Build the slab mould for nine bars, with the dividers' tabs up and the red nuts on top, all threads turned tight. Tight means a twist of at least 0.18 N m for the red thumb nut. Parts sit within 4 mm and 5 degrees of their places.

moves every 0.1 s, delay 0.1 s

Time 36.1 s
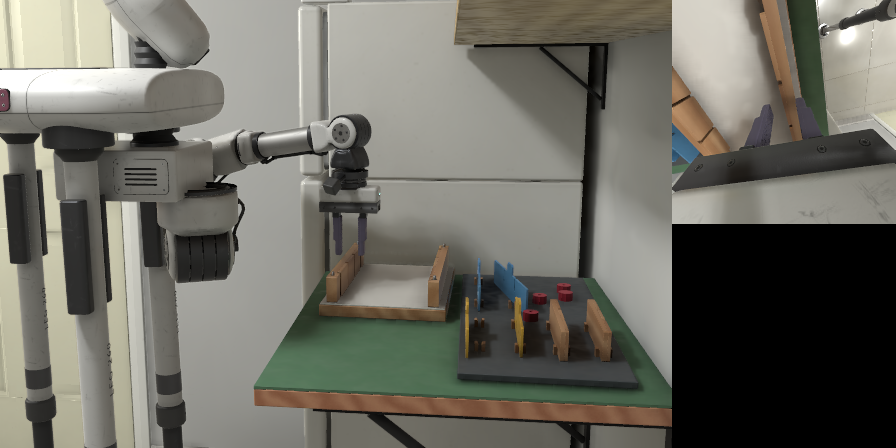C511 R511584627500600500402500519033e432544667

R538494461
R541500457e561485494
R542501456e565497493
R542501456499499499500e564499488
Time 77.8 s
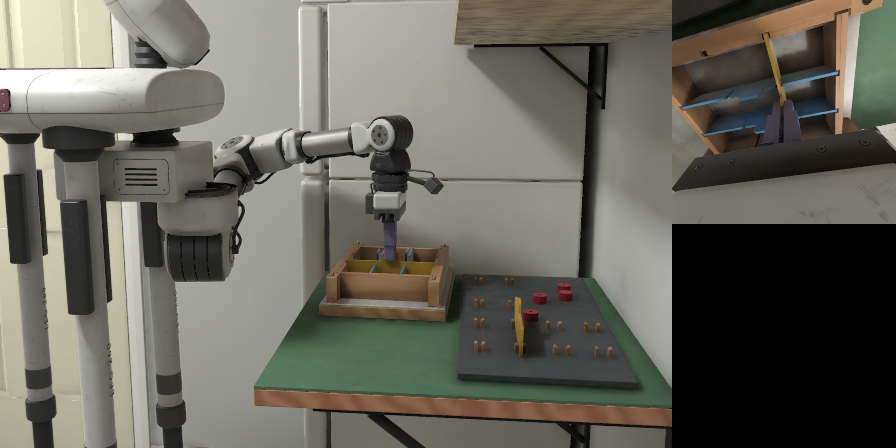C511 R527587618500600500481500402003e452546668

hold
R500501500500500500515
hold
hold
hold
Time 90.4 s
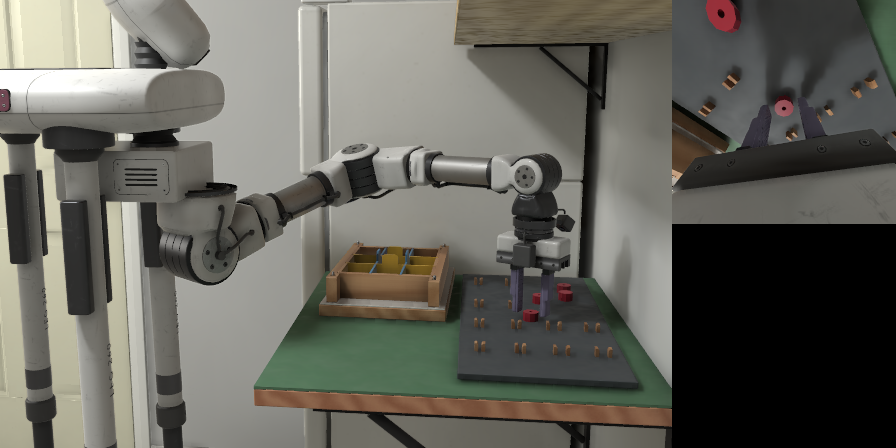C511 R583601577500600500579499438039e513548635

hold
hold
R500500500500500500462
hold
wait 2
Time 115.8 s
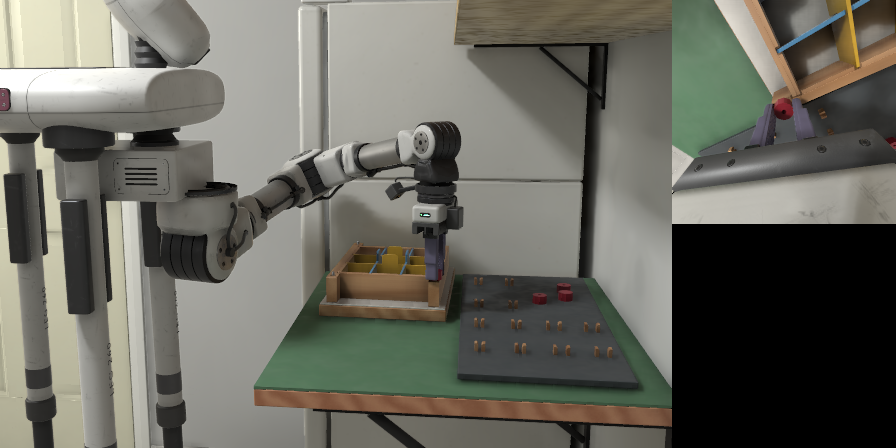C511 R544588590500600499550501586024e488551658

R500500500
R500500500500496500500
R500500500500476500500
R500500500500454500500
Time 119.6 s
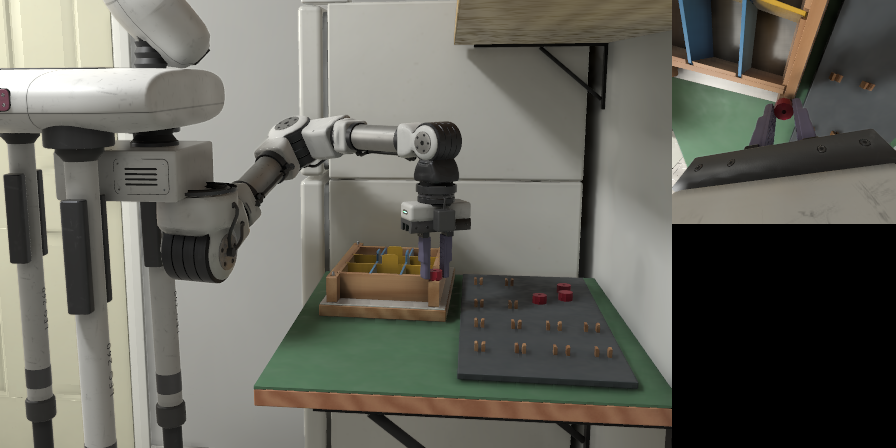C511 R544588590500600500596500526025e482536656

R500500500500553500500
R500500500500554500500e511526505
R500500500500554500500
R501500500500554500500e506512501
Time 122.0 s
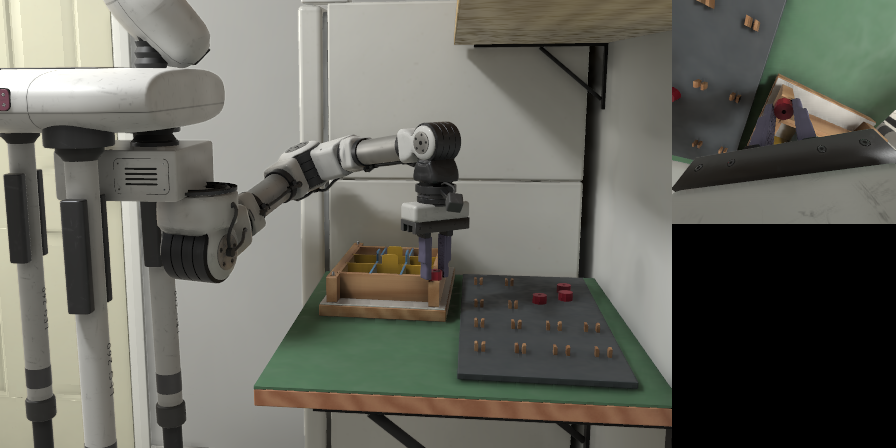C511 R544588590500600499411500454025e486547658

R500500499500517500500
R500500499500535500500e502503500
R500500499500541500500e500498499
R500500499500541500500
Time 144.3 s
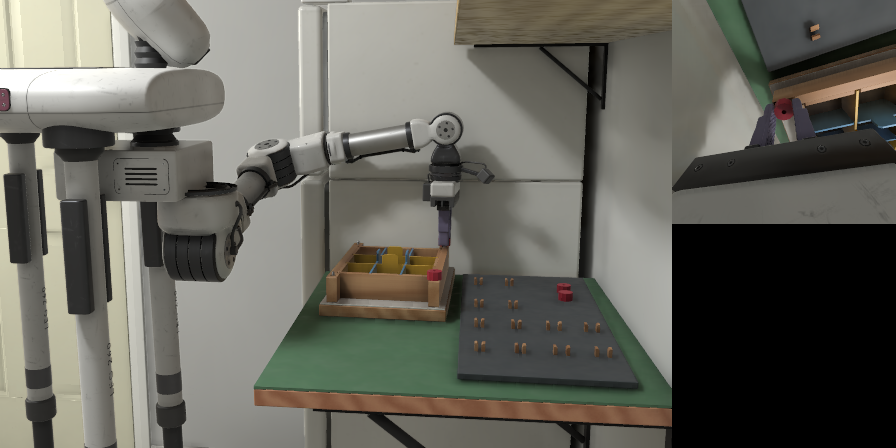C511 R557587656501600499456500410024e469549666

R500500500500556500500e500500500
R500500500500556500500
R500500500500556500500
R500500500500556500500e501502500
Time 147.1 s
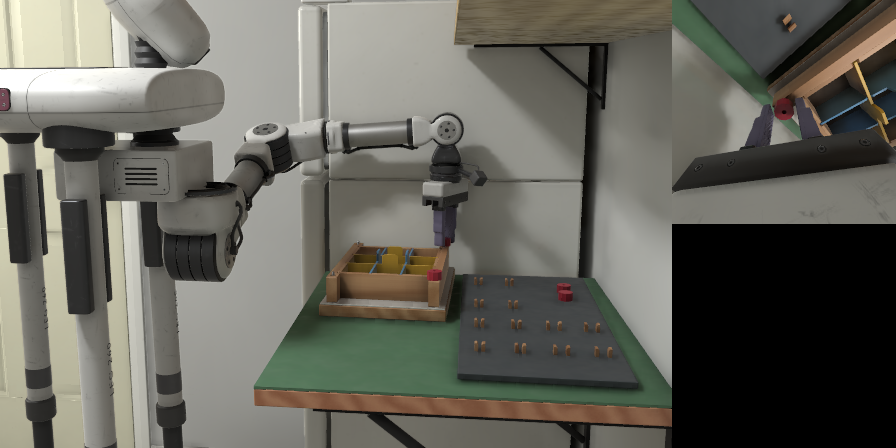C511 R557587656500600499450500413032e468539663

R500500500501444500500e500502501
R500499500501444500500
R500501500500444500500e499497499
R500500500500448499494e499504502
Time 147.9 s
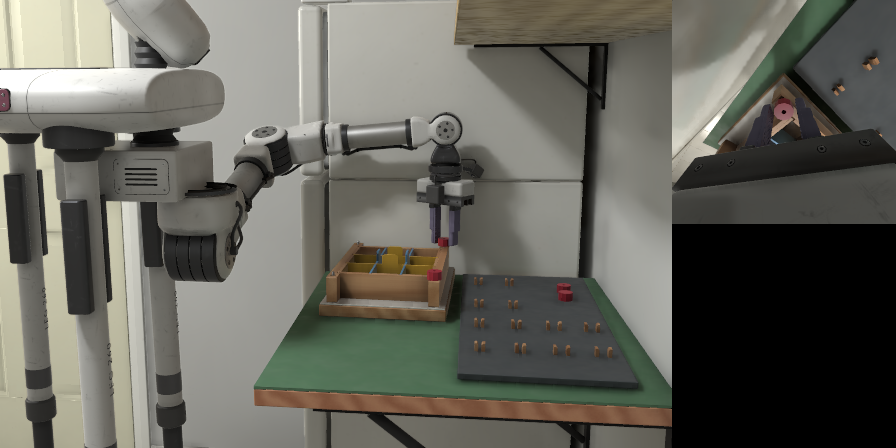C511 R557587656501600499574499432030e467540663

R500500500500500500494
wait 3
R500500500500500500494
hold
hold
R500500500500524500500
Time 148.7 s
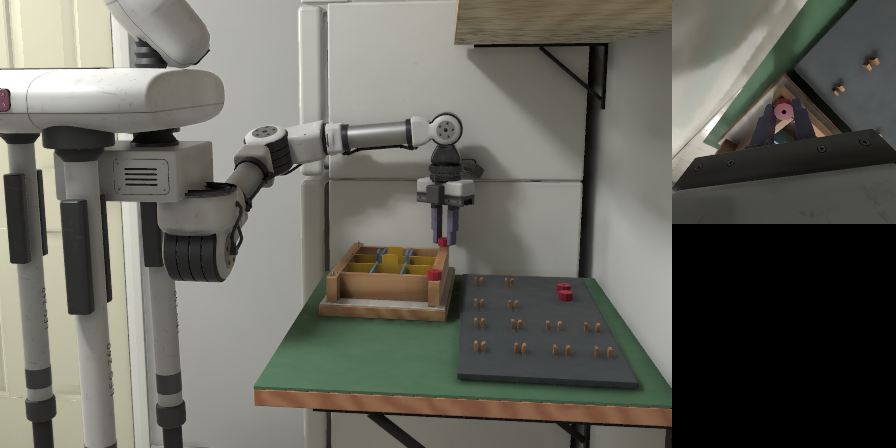C511 R557587656501600499574499432024e467540663

R500500500500547500500
R500500500500555500500
R500500500500555500500
R500500500500556500500
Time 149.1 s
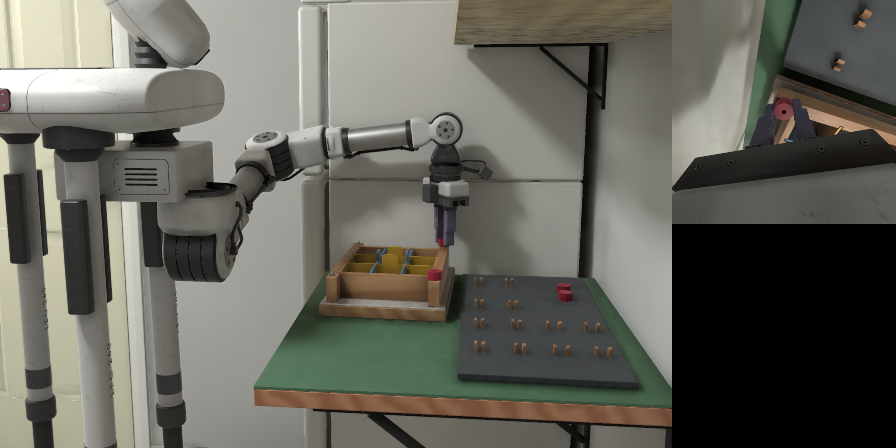C511 R557587656501600499527499404024e468544664

R500500500500556500500
R500500500500556500500
R500500500500556500500
R500500500500556500500e501501500
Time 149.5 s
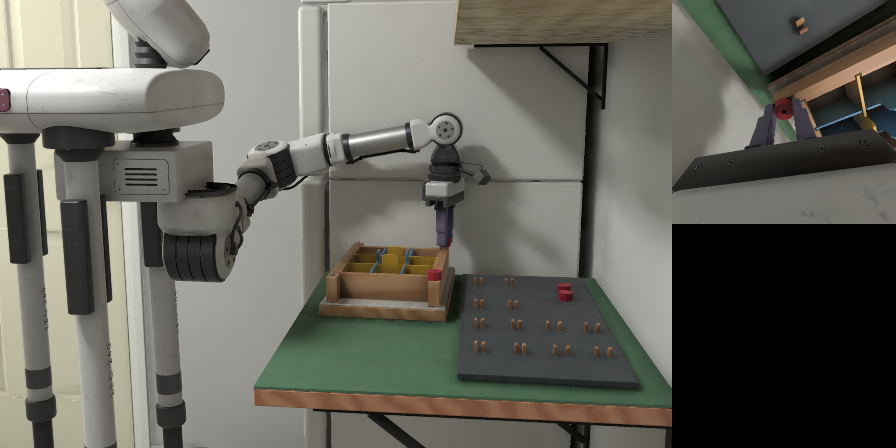C511 R557587656501600499438500421024e469549666

R500500500500556500500e500497499
R500500500501556500500
R500500500501556500500
R500500500500556500500e501496499
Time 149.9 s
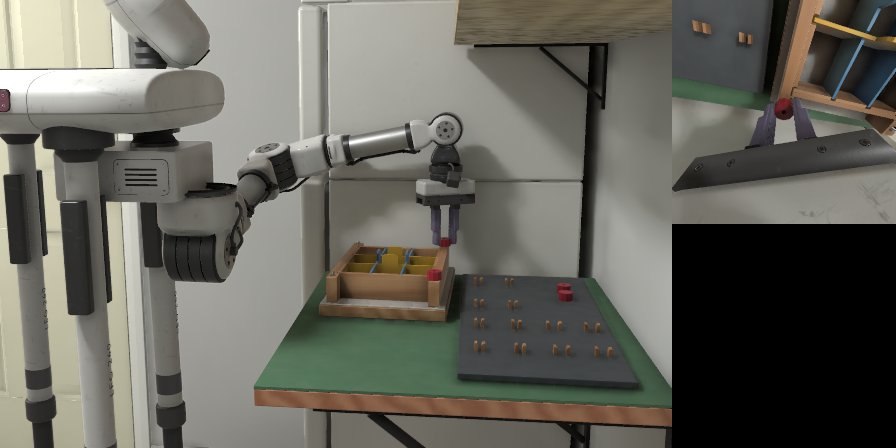C511 R557587656501600499400501493024e469550666

R501500500500556500500
R501500500500556500500
R501500500500556500500
R501500500500556500500
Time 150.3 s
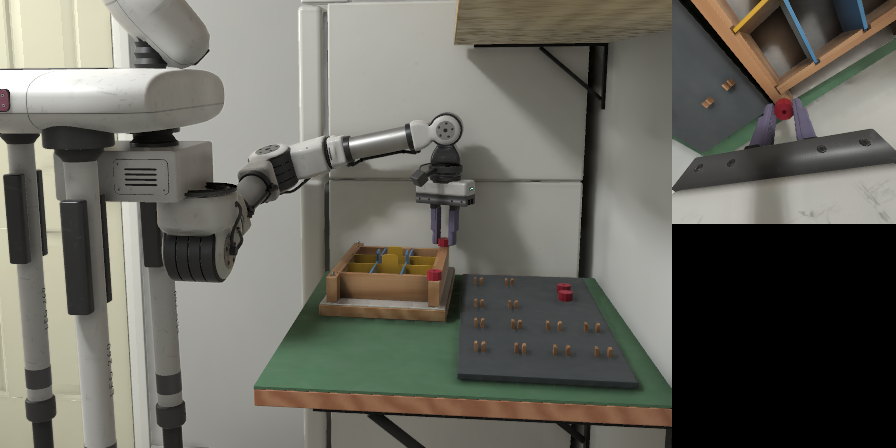C511 R557587656501600499428501570024e470551666

R501500500500552500510
R501500500500532500508
R501500500500512500500
hold
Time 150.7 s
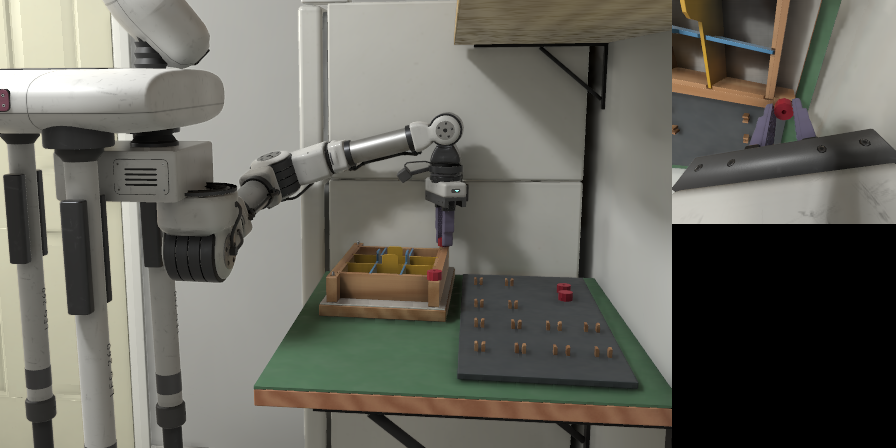C511 R558587656501600499480501598034e471553667

R500500500500496500500e497493499
R500500500500476500500e494479496
R499500500500455500500
R499500500500446500500
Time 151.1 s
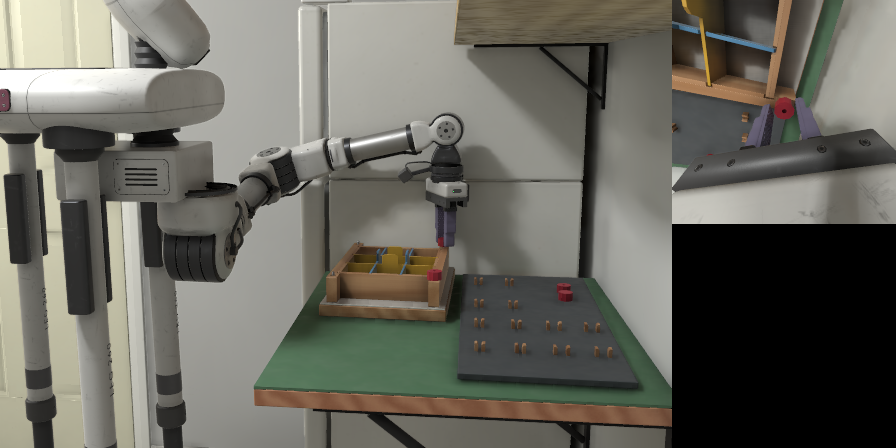C511 R558587656501600500458501591032e469547665

R500500500500445500500
R500500500500444500500
R500500500500444500500e498493498
R500500500500444500500
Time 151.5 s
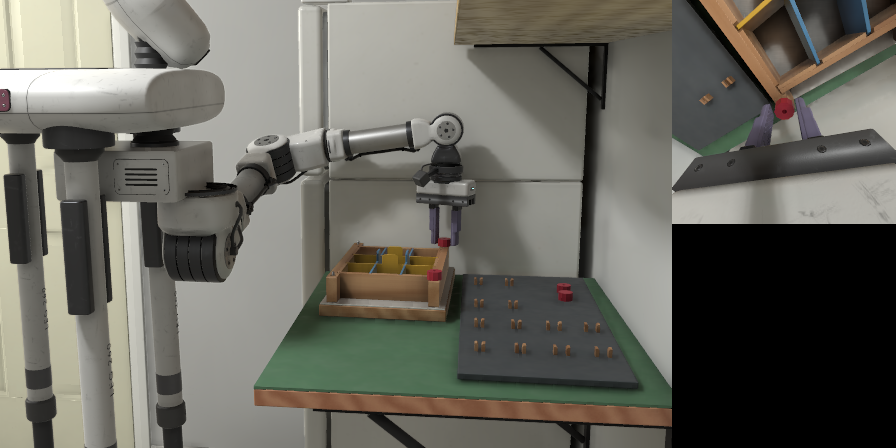C511 R557587656500600499408501540032e468544664

R500500500500444500500
R500500500500444500500
R500499500500444500500
R500500500500444500500e498494498
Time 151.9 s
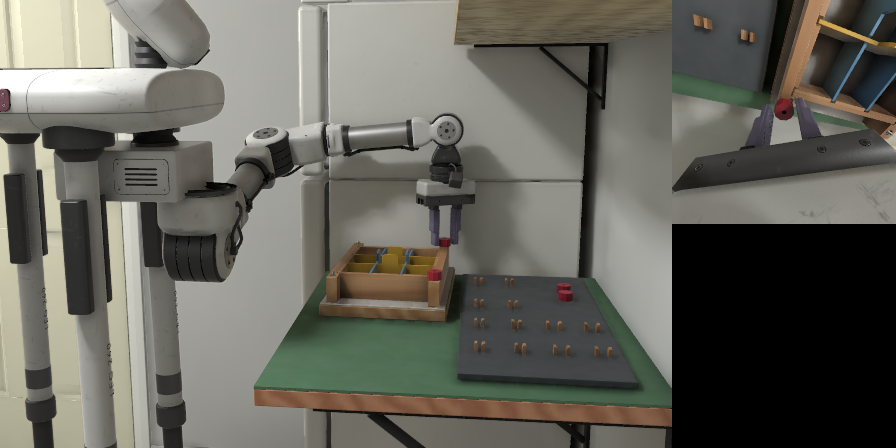C511 R558587656500600499409500458032e468540663

R500500500500445499500e499504502
R500500500500445500500e499504502
R500500500500444500500
R500500500500444500500e500501500
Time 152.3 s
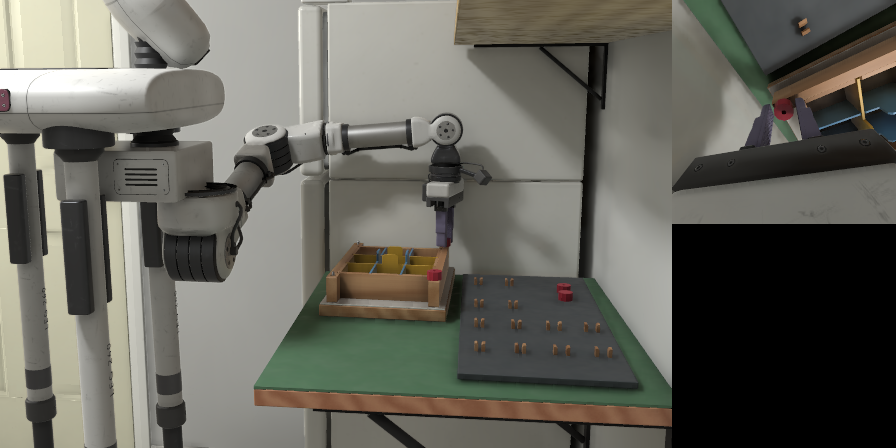C511 R558587656501600499470499405032e467540663

R500500500500444500500
R500500501500444500500e500502501
R500499500501448500494e500502501
R500501500500467500500
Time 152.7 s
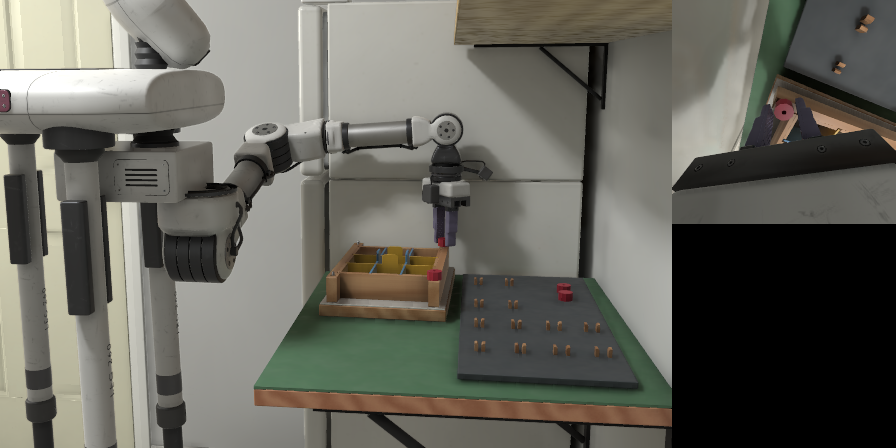C511 R557587656501600499559499419032e467539663

hold
R500500500500498500494
hold
hold
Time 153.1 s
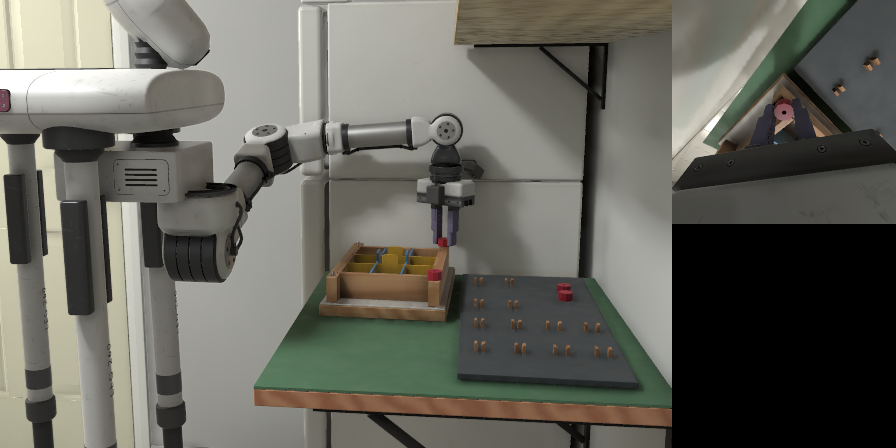C511 R558587656501600499574499432024e467539663

hold
R500499500500501500494
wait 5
R500498499
hold
hold
R500498499500523500500
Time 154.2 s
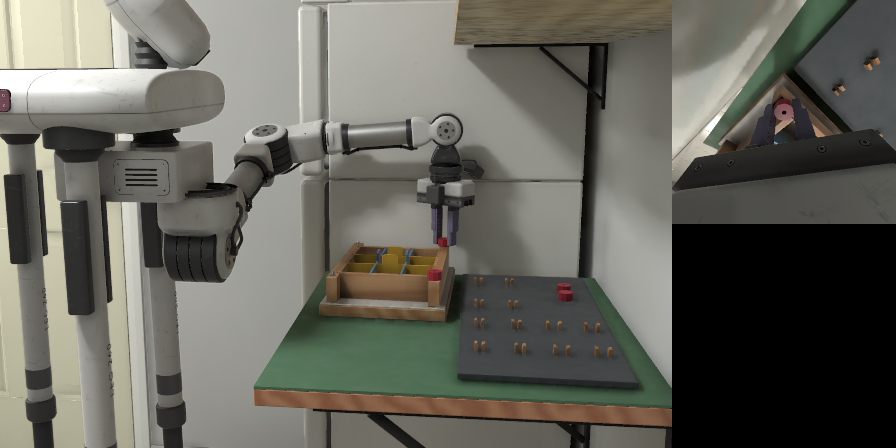C511 R558587656501600499573499432024e467539663

R500498499500546500500
R500498499500555500500
R500498499500556500500
R500498499500557500500
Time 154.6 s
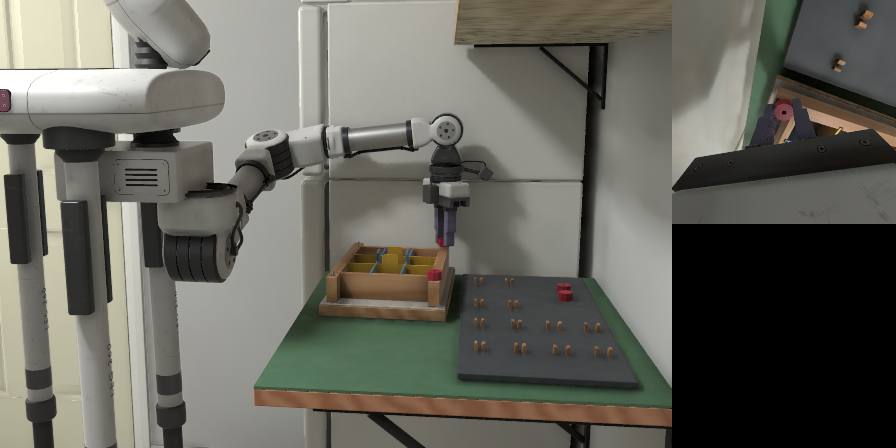C511 R558587656501600499528499404024e468543664

R500498500500557500500
R500498500500556500500
R500498500500556500500
R500498500500556500500
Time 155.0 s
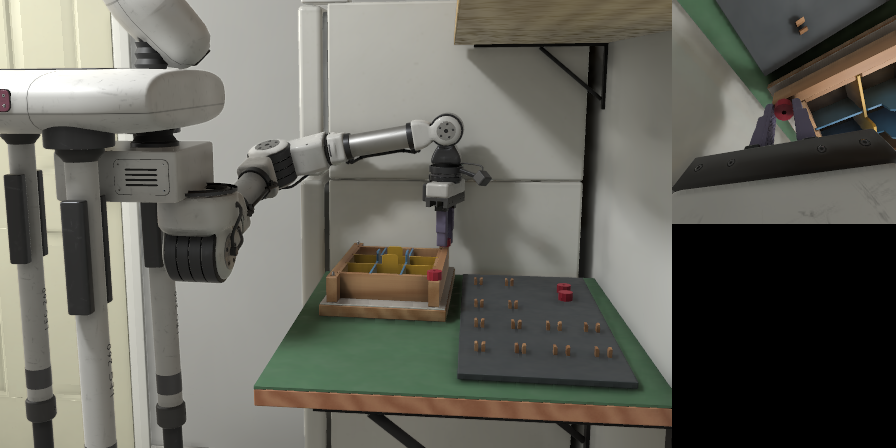C511 R558587656500600499447500415024e469548665

R500498500500556500500e500499500
R500498500500556500500
R500498500500556500500
R501498500500556500500e501502500
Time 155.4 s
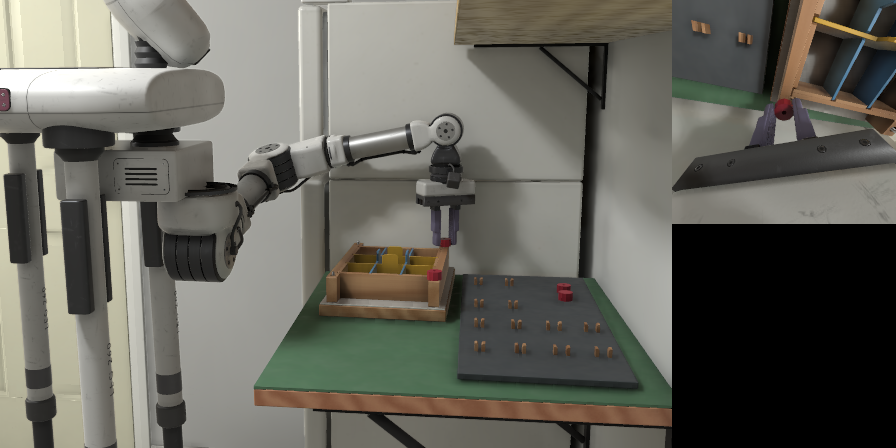C511 R557587656501600500400501493024e469550666

R501498500500556500500e499492498
R501498500500556500500
R501498500500556500500
R501498500500556500500
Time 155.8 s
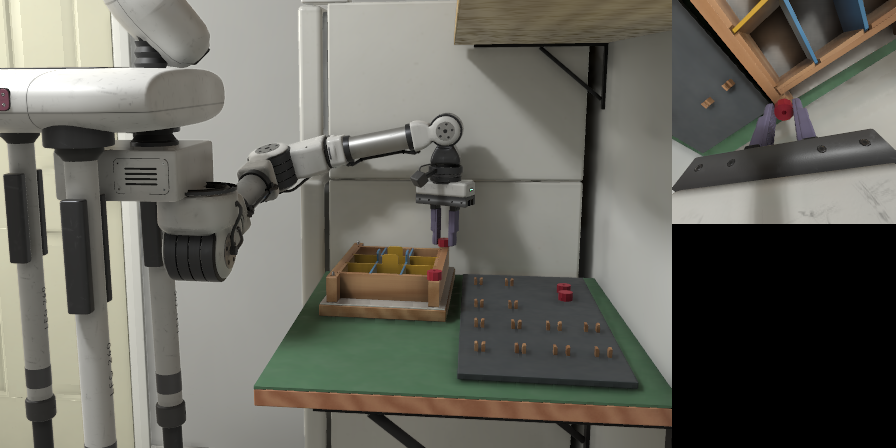C511 R557587656501600500428501570024e469551666

R501498500500552500510
R501498500500532500508
R501498500500511500500
hold
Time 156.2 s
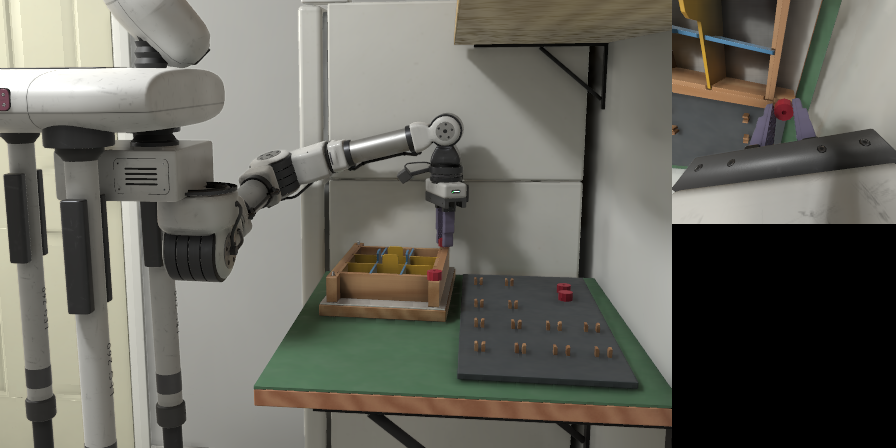C511 R558587656501600500480501598034e470552666

R499501500500496500500
R499501500500477500500
R499500500500456500500
R500500500500446500500
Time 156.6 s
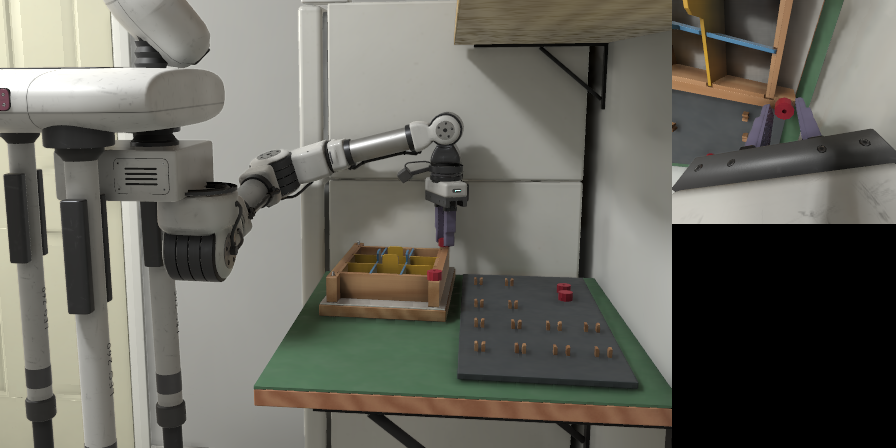C511 R558587656501600500458501591032e470551666

R500500501500444500500
R500500501500444500500e497488497
R500500500500444500500
R500500500500444500500
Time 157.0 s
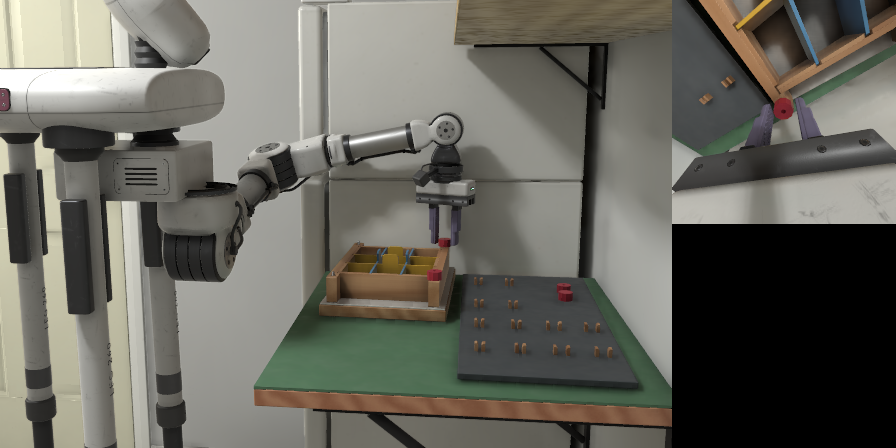C511 R558587656501600500405500530032e469546665

R500500500500444499500
R500500500500444499500
R500500499500445500500
R500500500500445500500e498485495
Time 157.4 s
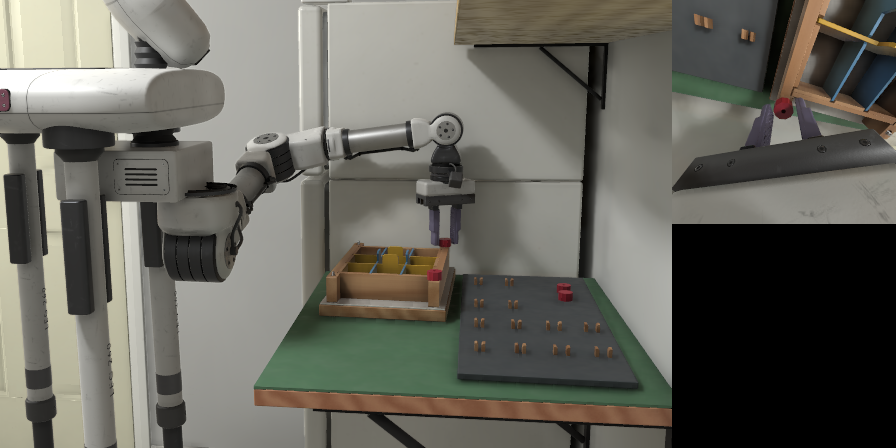C511 R558587656501600500409501458032e468543664

R500500500500444500500
R500499500500444499500e499499500
R500500500500444499500
R500501500500444500500e499501500
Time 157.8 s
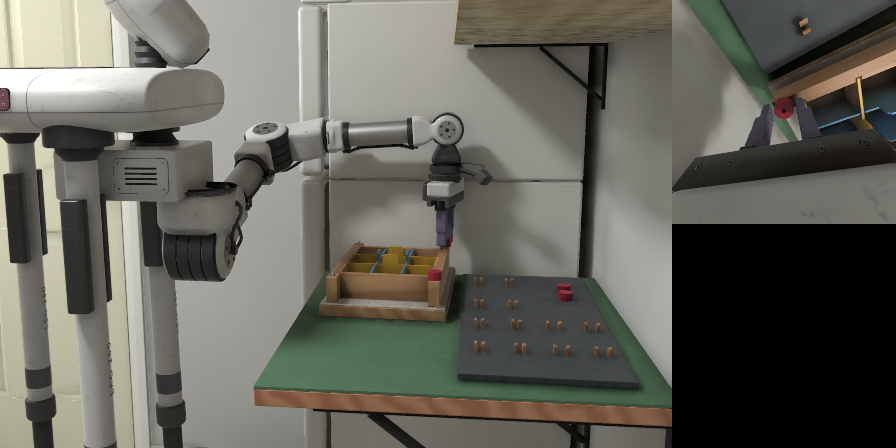C511 R558587656501600500470500405032e468539663

R500499500500444500500e500501500
R500500500500444500500e500500500
R500500500500448500494e500504502
R500500500500468500500
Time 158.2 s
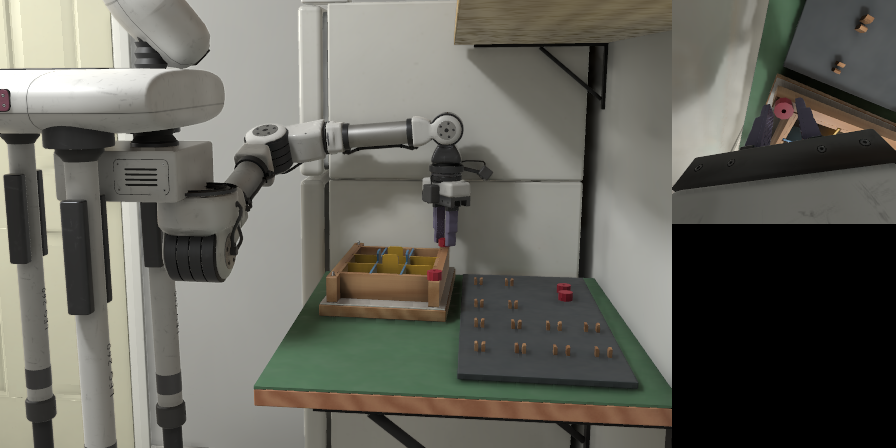C511 R558587656501600499551499414032e467539663

R500500500500488500500
hold
R500500500500500500494
hold
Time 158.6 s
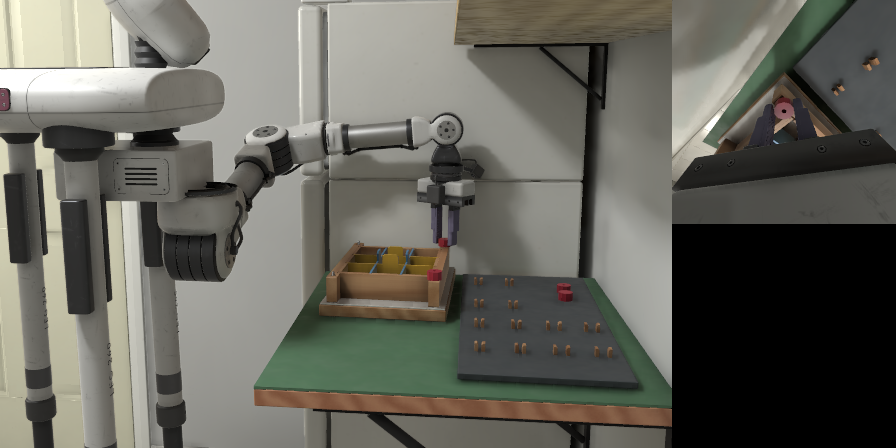C511 R558587656501600499574499432025e468540663

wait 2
R500500500500501500494
R500500500500504500500
R500500500500523500500
R500500500500544500500
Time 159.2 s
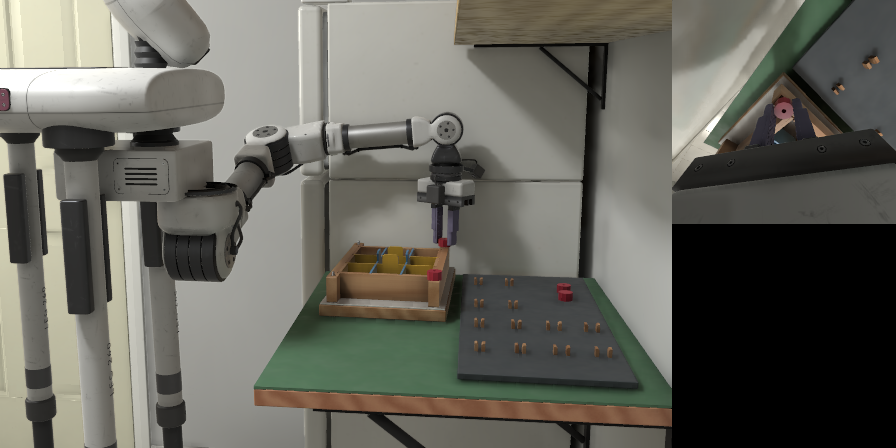C511 R558587656501600499569499428024e468541663

R500500500500554500500
R500500500500556500500
R500500500500556500500
R500500500500556500500
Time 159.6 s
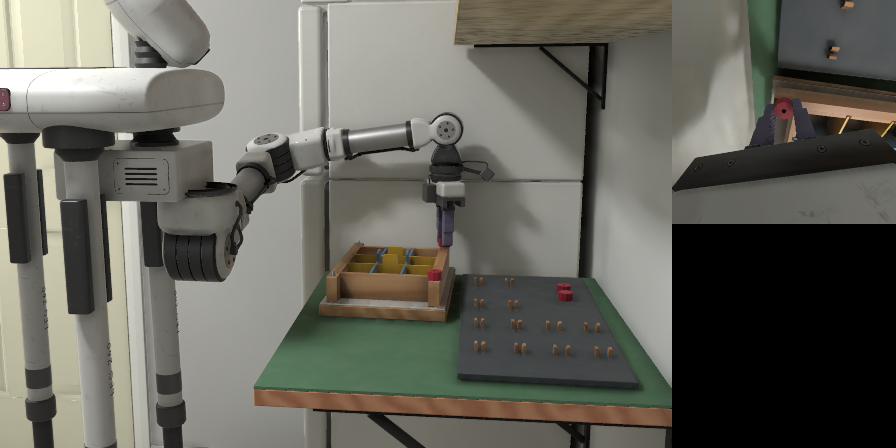C511 R558587656501600499496499400024e469546665

R500500500500556500500
R500500500500556500500
R500500500500556500500e501505501
R500500500500556500500e500497499
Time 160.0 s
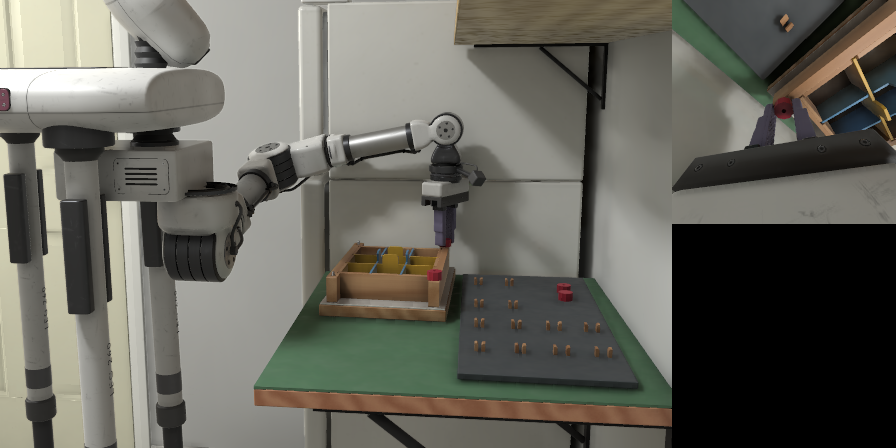C511 R558587656501600499423500436024e469549666

R500500500500556500500
R500500500500555500500
R500500500500556500500e499499500
R500500500500556500500
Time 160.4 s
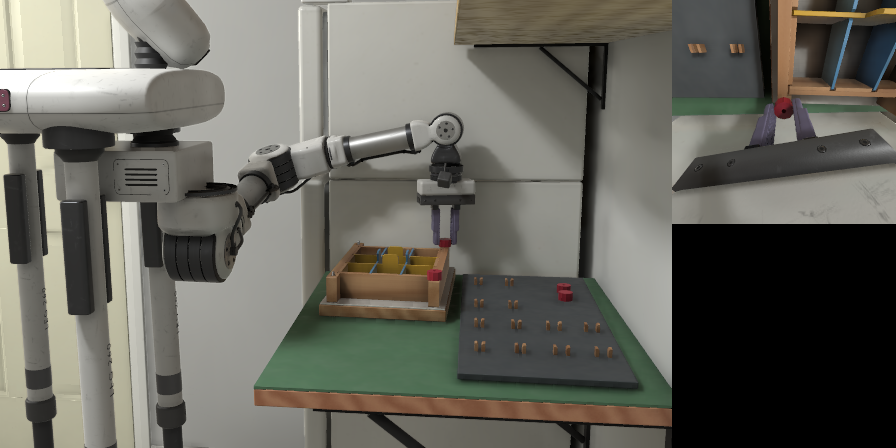C511 R558587656501600500401501514024e469549666

R500500500500556500500e501501500
R500500500500556500500
R500500500500556500500e498495499
R499500500500552500510
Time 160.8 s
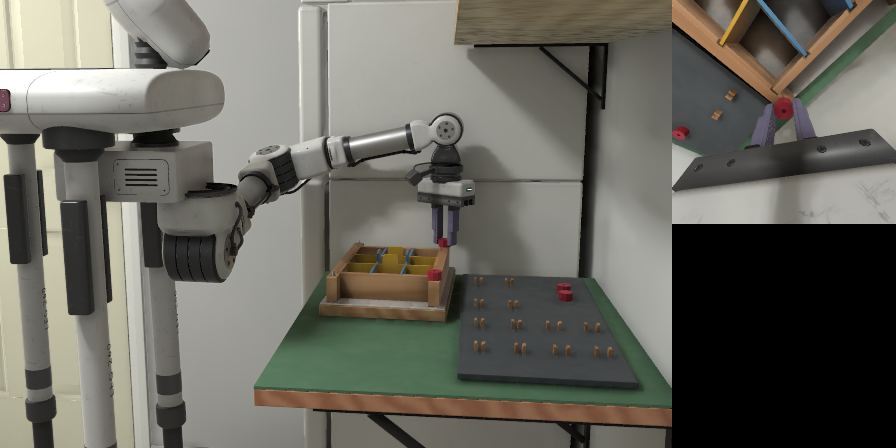C511 R558587656501600500444501583024e469549666

R499500500500532500507
R499500500500512500500
hold
R500500500500496500500
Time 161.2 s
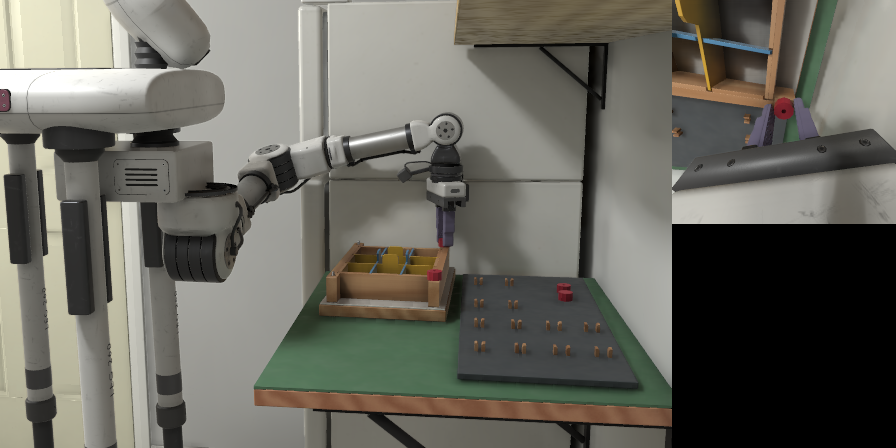C511 R558587656501600500481501598031e469550666

R501500500500476500500
R500500500500456500500
R500500500500446500500
R500500500500444500500e499486496
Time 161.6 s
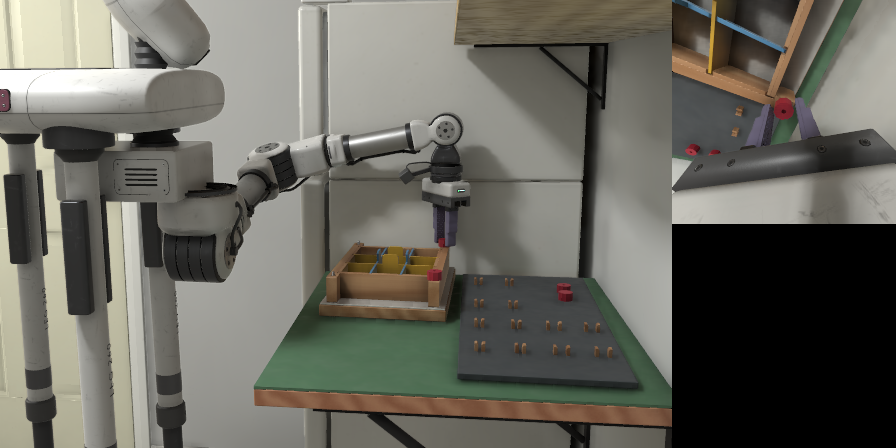C511 R557587656501600500441501581031e469547665

R500500500500444500500
R500500500500444500500
R500500500500444500500
R500500500500444500500
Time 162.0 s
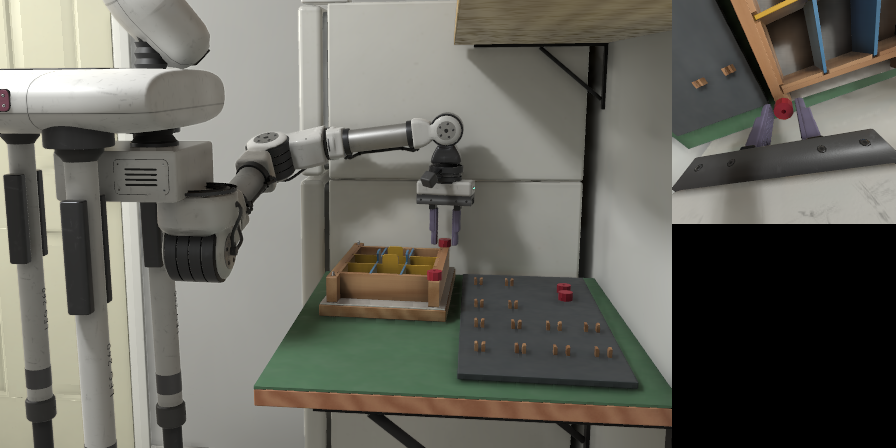C511 R558587656500600500400500509031e468542664

R500500500500444499500
R500500500500444499500e498498500
R500500500500445500500
R500500500500445500500e500501500
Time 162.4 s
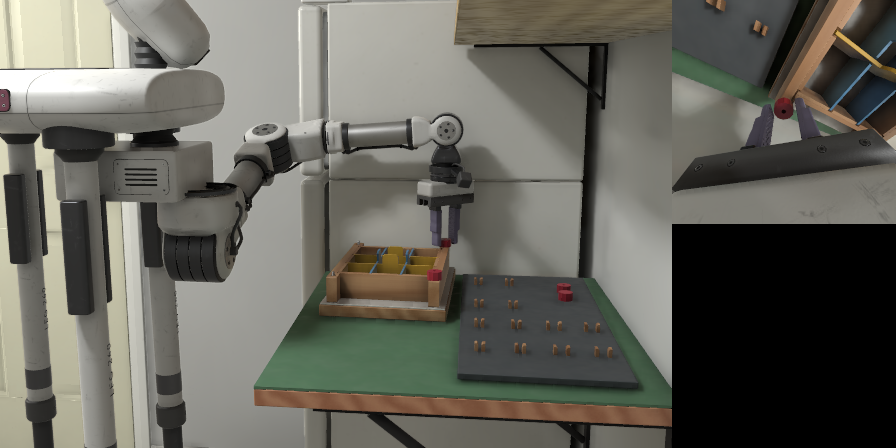C511 R558587656501600500420501440031e467539663

R500499500500444500500e500503501
R500500500500444500500
R500500500500444500500e500502501
R500500500500444500500
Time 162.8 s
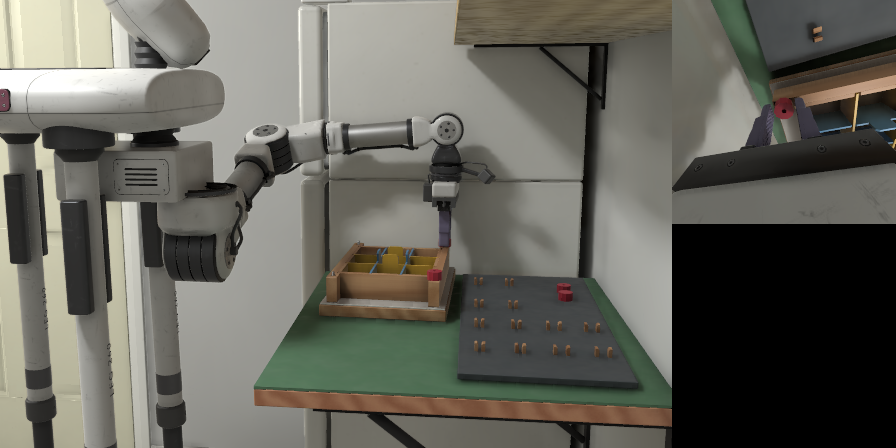C511 R558587656500600499490499400031e468539663

R500501500500444500500e498502501
R500500500500448500494e499502501
R500500500500467500500
hold
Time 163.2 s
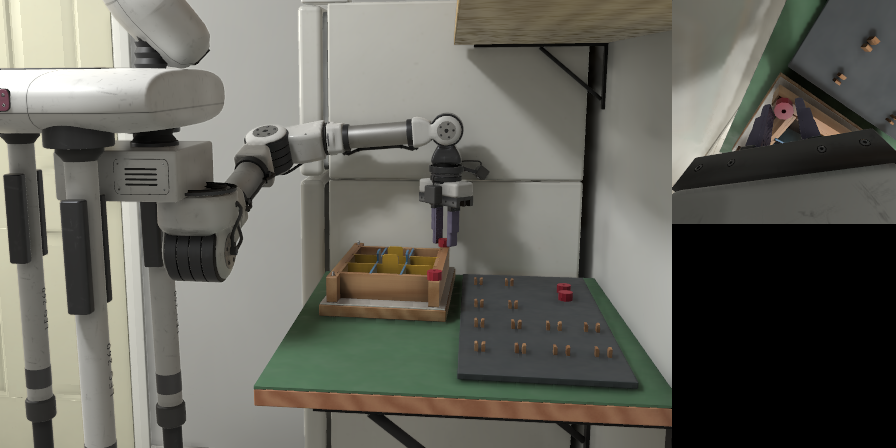C511 R558587656501600499566499425031e468540663

hold
R500500500500500500494
hold
R500500500500500500494
hold
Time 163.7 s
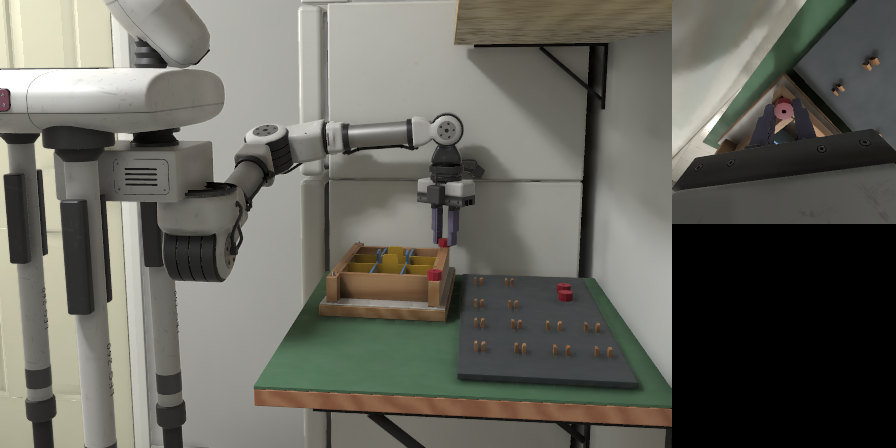C511 R558587656501600499574499432024e468539663

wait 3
R499501500
hold
hold
R500501500500524500500
R500501500500547500500
R500501500500555500500
R499501500500556500500
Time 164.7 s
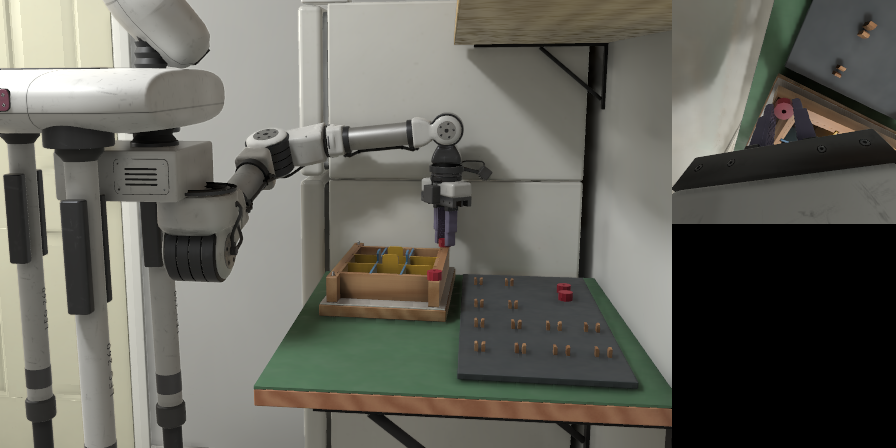C511 R558587656501600499538499407024e468541664

R500501500500556500500
R500501500500556500500
R500501500500556500500
R500501500500556500500
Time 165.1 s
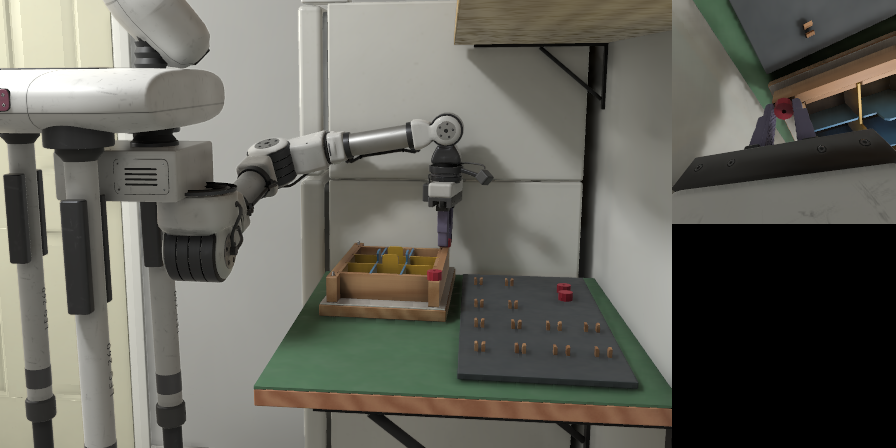C511 R558587656501600500447500415024e469547665

R500501500500556500500
R500501500500556500500e499500500
R500501500500556500500
R500501500500556500500
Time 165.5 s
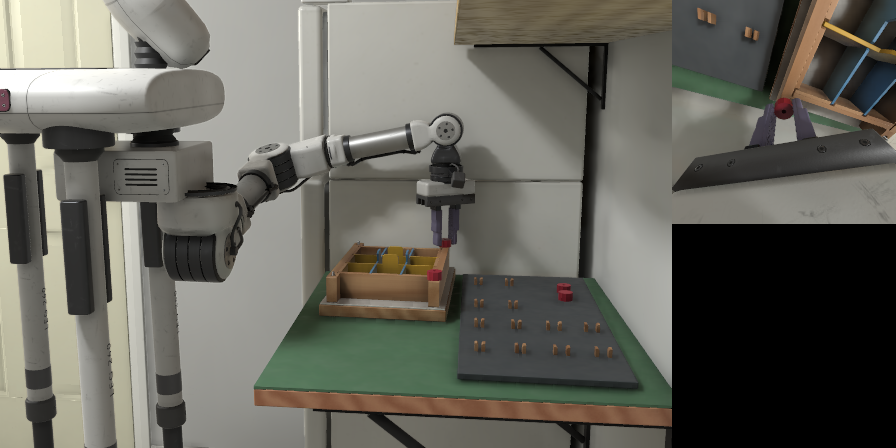C511 R558587656501600500404501473024e469549666

R500501500500556500500e500499500
R500501500500556500500e498494499
R500501500500556500500
R500501500500556500500
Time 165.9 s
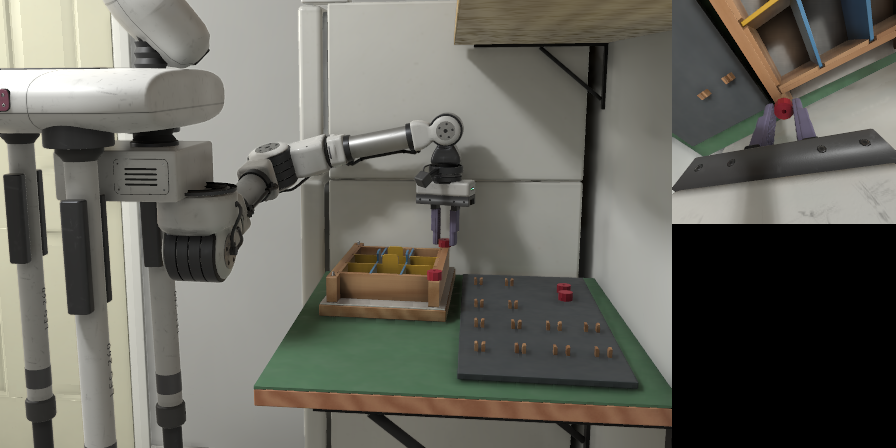C511 R558587656501600500415501553024e469549666

R500501500500556500500
R500501500500552500510
R500501500500533500507
hold
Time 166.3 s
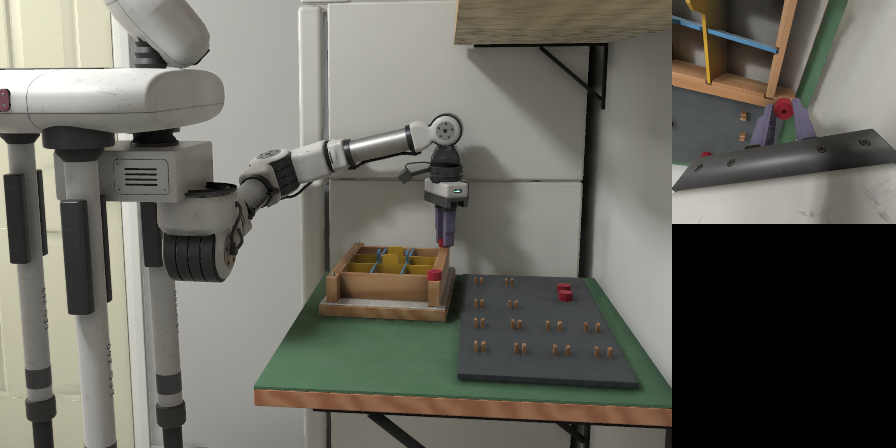C511 R558587656501600499479501598024e470553667

hold
R500500500500496500500
R500500500500477500500
R500500500500456500500
